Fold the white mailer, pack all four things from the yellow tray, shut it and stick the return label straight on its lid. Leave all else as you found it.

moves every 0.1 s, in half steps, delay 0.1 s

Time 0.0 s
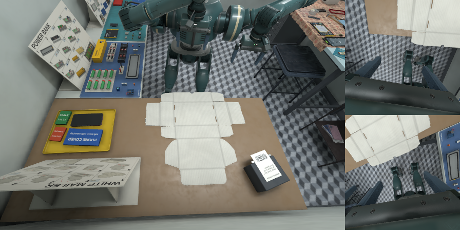C559 R526613408501600499401501513110e459592421 L596632406500600500401500512110e654575454

hold
R500496500 L500496500
R500482500e500482500 L500482500e500482500
R500466500e500466500 L500466500e500464500
R500454500e500454500 L500454500e500456500
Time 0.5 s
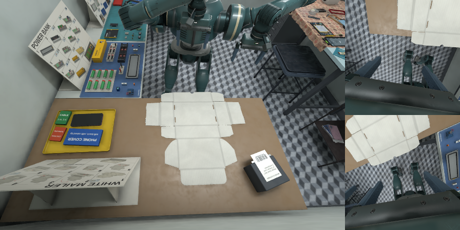C559 R526610408501600499401501513110e460590421 L596629406500600500401500512110e654574454

R500448500e502452501 L500448500e499456502
R500452500e502456501 L500452500e499458502
R500462500e500462500 L500462500e500462500
R500462500e500462500 L500462500e500462500
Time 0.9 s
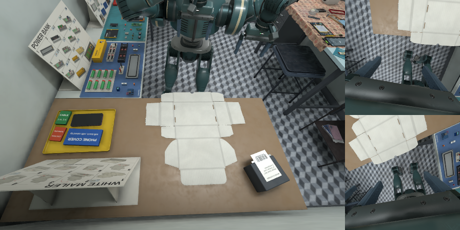C559 R526600408501600499401501513110e460580421 L596619406500600500401500512110e653564454

R500462500e500462500 L500462500e500460500
R501466502e498464499 L500466500e502462499
R500476500e495470497 L500476500e503466497
hold
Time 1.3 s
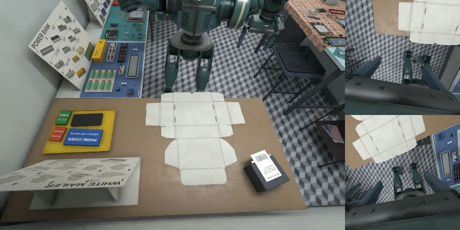C559 R526592408501600499401501513110e460572421 L596611406500600500401500512110e653556454

hold
hold
hold
hold
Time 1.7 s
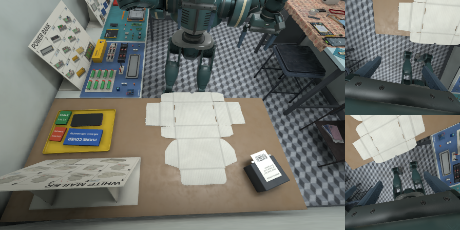C559 R526591408501600499401501513110e459570421 L596610406500600500401500512110e654553454

B502499503
B509496514
B519492531
B529488545
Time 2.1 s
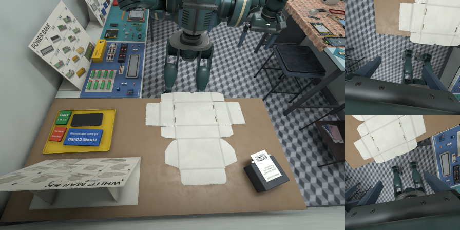C559 R527591405501600499400501510110e460570418 L597610406500600499400500509110e654553454

B531487549
B526489542
B515494525
hold
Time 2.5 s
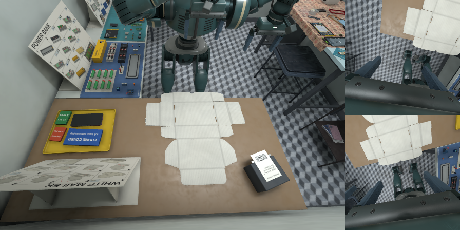C559 R532592392501600500400501497110e464570397 L602610402500600500400500496110e652553458

hold
hold
hold
hold
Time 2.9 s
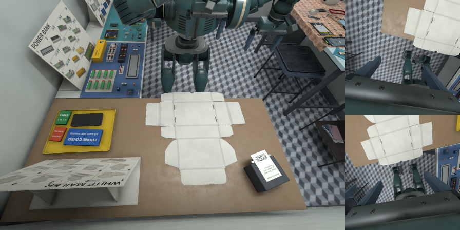C559 R533591393501600500400501496110e465570395 L603610403500600500400500495110e652553459

hold
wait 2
L501500498499498502500
L507498494498496507500
L510498491495492512500e515516517
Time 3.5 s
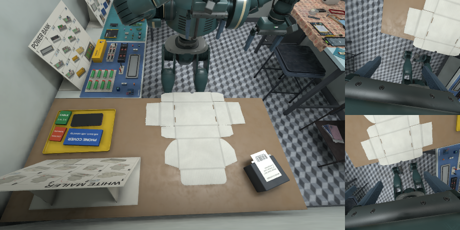C559 R533591392501600500400501496110e465570395 L603610402500600499400500495110e652554459

L513496488494490516500e516520522
L516496483491486521500e524530527
L521496478490484525500e529540529
L524498473488484532500e531550531
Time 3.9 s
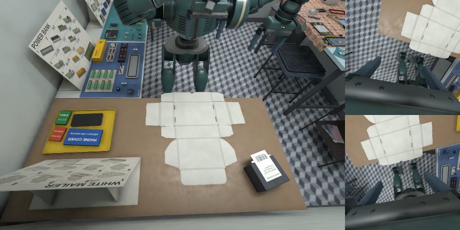C559 R533591392501600500400501496110e465570395 L605610400488599494402487488110e656559463

L523500471487482535500e533562530
L522502467486482539500e532572527
L521504461487482543500e531580521
L515508457485482545500e526588514
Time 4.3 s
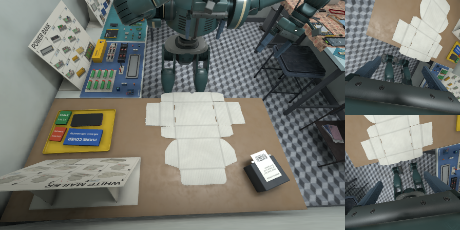C559 R533591392501600500400501496110e465570395 L610610394464592482411461478110e663572470

L508512452486484547500e522594506
L498514447486488547500e516598491
L486516442488492547500e510602477
L470518436488494549500e502602460
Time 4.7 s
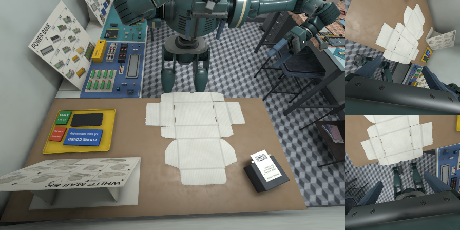C559 R533591392501600499400501496110e465570395 L612612383438571468433430475110e668592470

L453518432490498546500e492598446
L434514431491502542500e482592432
L415512430492506539500e473578424
L395512433495510535500e461568409
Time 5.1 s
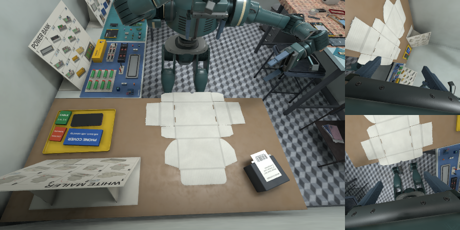C559 R533591392501600499400501496110e465570395 L602616369418543463461410480110e666614459

L381514443498514523500e456550408
L371522454499516513500e449534404
L373534468502520499500e448516408
L381550483505522486500e448502415
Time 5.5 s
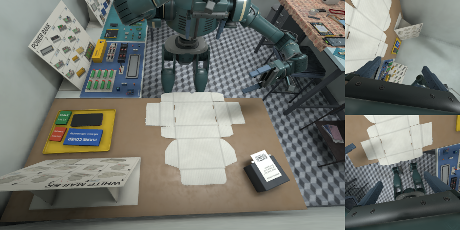C559 R533591392501600499400501496110e465570395 L576620356408526472477404485110e656625438

L397562495505520474500e450492424
L416572502505520465500e455482433
L439578504504518460500e460474443
L462576504503514458500e464470452
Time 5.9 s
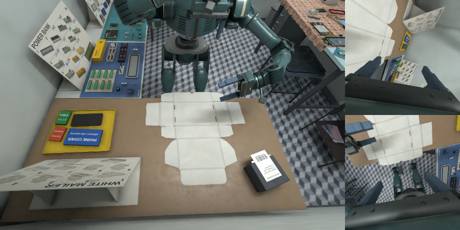C559 R533591392501600499400501496110e465570395 L553632354410543488459410487110e645624421

L476572502501512456500e466470458
L489564499499510457500e469470463
L499554498498508461500e473472470
L505542496499506467500e477474475
